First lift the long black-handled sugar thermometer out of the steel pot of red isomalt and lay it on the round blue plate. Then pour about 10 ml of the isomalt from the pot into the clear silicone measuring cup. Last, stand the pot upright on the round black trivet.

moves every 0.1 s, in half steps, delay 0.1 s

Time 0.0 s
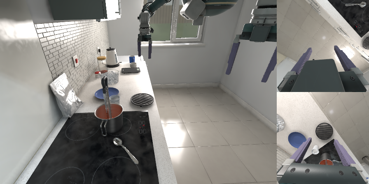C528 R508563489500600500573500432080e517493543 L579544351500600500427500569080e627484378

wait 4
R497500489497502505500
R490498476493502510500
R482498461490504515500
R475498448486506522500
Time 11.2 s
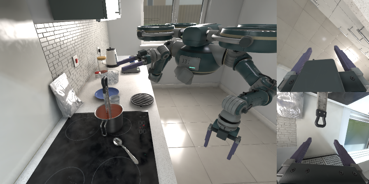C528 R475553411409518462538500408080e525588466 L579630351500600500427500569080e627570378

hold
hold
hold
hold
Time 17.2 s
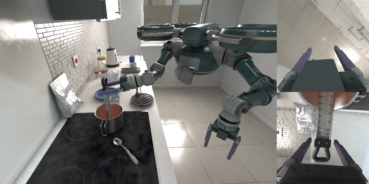C528 R451582407404526505494500400080e527575456 L579630351500600500427500569080e627570378

R500500500500500500460
R500500500500500500460
R500500500500500500460
R500500500500500500460
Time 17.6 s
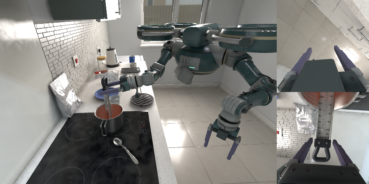C528 R451582407404526505494500400062e527575456 L579630351500600500427500569080e627570378

R500500500500500500460
R500500500500500500490
R500500500500500500490
R500500500500500500490
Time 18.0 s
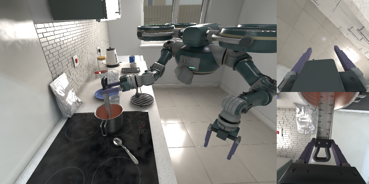C528 R451582407404526505494500400053e527575456 L579630351500600500427500569080e627570378

hold
hold
hold
hold
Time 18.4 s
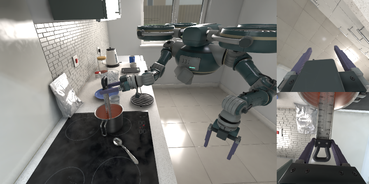C528 R451582407404526505494500400053e527575456 L579630351500600500427500569080e627570378

hold
hold
R500486500
R500468500
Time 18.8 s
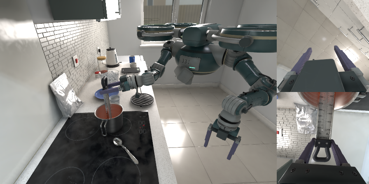C528 R451582407404526505494500400053e527574456 L579630351500600500427500569080e627570378

R501450503
R500438509496500500500
R500436525486502501500
R502440542478502504500
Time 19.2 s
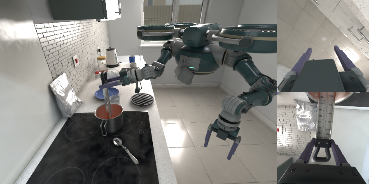C528 R451571408404527504495497400053e525573456 L579630351500600500427500569080e627570378

R505454555473500504500
R504464561471500503500
R503474558469502504500e487536534
R503478558469502504500
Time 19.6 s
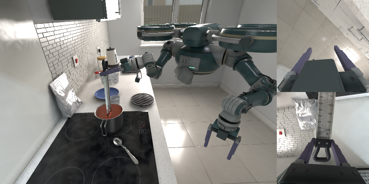C528 R451562418403526499495480402053e523580461 L579630351500600500427500569080e627570378

R502484556470502502500
R502488556470502502500
R502490551470502502500
R503492545474500502500
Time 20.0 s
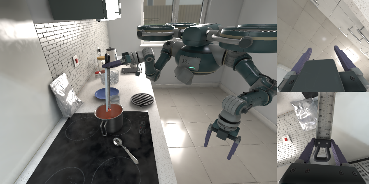C528 R452558431403523494495456411053e521588469 L579630351500600500427500569080e627570378

R502496530481500501500
R500498521487502502500
R500498509493502501500
hold
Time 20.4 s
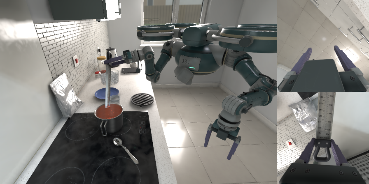C528 R452558437403522491495445417053e522591471 L579630351500600500427500569080e627570378

R500500500
hold
hold
hold
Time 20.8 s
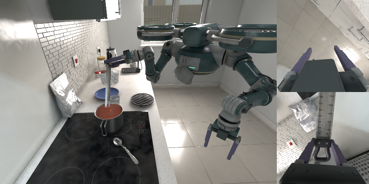C528 R452558438403522491495444417053e522591471 L579630351500600500427500569080e627570378

hold
hold
hold
hold
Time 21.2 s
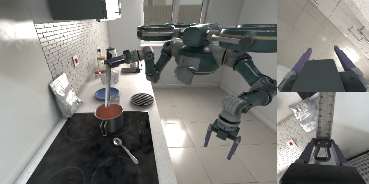C528 R452558438403522491495444417053e522591471 L579630351500600500427500569080e627570378

hold
hold
hold
hold
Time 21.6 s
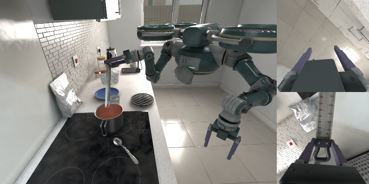C528 R452558438403522491495444417053e522591471 L579630351500600500427500569080e627570378

hold
hold
hold
hold
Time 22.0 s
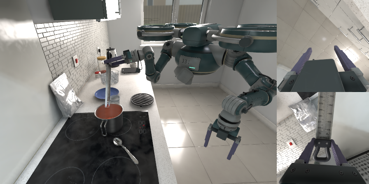C528 R452558438403522491495444417053e522591471 L579630351500600500427500569080e627570378

hold
hold
hold
hold
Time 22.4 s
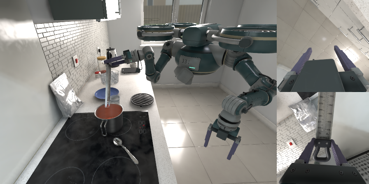C528 R452558438403522491495444417053e522591471 L579630351500600500427500569080e627570378

hold
hold
hold
hold
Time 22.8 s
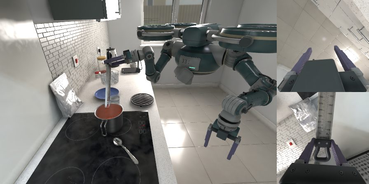C528 R452558438403522491495444417053e522591471 L579630351500600500427500569080e627570378

R500500504496504500500
R497504510492508498500
R496508516487512495500
R494510520482516495500
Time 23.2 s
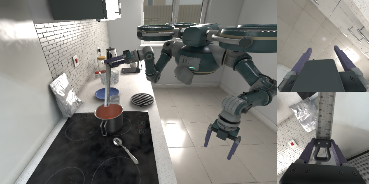C528 R452558439403522494491441420053e523591471 L579630351500600500427500569080e627570378

R493512526478522495500
R493514530474526493500
R493514530472526492500
R493516530472526492500
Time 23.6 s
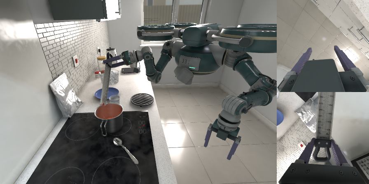C528 R451561444404526504478431431053e524590469 L579630351500600500427500569080e627570378

R493516530474526493500
R495516531474526493500
R495514531474526493500
R493516530472526492500
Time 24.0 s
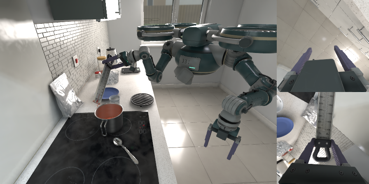C528 R449565451408535518461420454053e525588466 L579630351500600500427500569080e627570378

R494516528472526492500
R496516529474526493500e489486494
R496516529474526493500
R494516528474526493500
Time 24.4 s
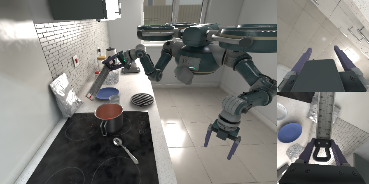C528 R448568456414543526451416476053e524586465 L579630351500600500427500569080e627570378

R497518528472526492500
R497520530472526492500
R498522529474526493500
R500526530474526493500
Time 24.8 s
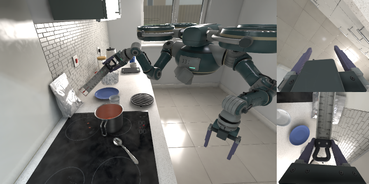C528 R447572463422554533444417503053e522583463 L579630351500600500427500569080e627570378

R504530531474526493500e506492489
R505532532474524493500e507494490
R508538532472526492500
R509540534472526492500
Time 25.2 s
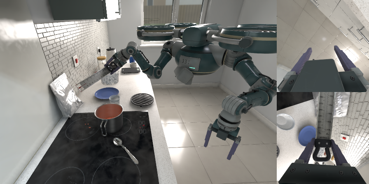C528 R448579470433566535443425532053e522581462 L579630350500600500427500569080e627570378

R509542534474526493500
R512546533474526493500
R513548534474526493500
R515550535474526493500
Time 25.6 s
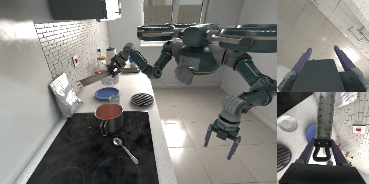C528 R450588477444576533447437556053e522583463 L579630351500600500427500569080e627570378

R515550535474526493500
R514550533472526492500
R513550534472526492500e501500498
R513550534474526493500e502498496
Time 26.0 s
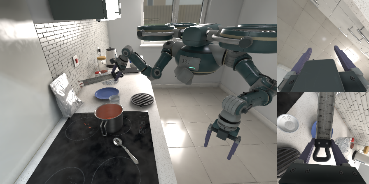C528 R453599485455585527457453577053e522584464 L579630351500600500427500569080e627570378

R516550534474526493500
R515548535474526493500
R513548534474526493500
R512548533474526493500e489498508
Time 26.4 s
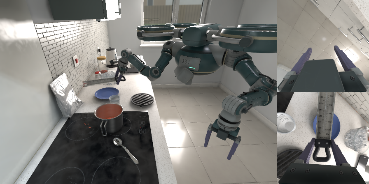C528 R456610492464592517471471591053e521585466 L579630351500600500427500569080e627570378

R513548532474526493500e486492504
R513548532474526493500e484494509
R512542529479522493500
R510534524480518494500
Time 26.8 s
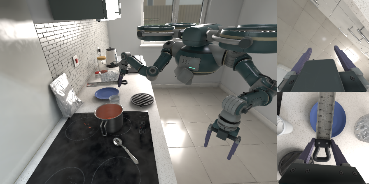C528 R458620499471596506488490599053e518584468 L579630351500600500427500569080e627570378

R507524517486514497500
R505516512490510497500
R503508506
hold
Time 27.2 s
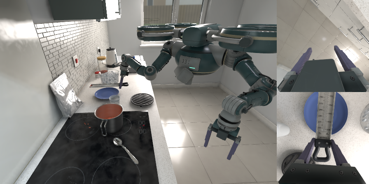C528 R460625503475597499497500600053e516585470 L579630351500600500427500569080e627570378

hold
hold
hold
R498500499499500502500
